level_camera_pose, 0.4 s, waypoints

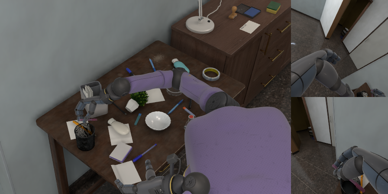R -202 1180 1145, -33 76 -55, -84 2 54, 3, tips 17 32 106, 26 50 107, 7 50 107. L 4 964 721, -43 37 82, 78 -31 55, 83, tips 17 11 104, 26 -92 107, 7 -92 107. Camera 1391, 3 68 74, 100 -4 0
R450795536467576445416502554003t500500500i500500500m500500500 L501741430457537582578469555083t500500500i500500500m500500500

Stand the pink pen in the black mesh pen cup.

R447791545457550425413501550000t501507498i500495498m500497499
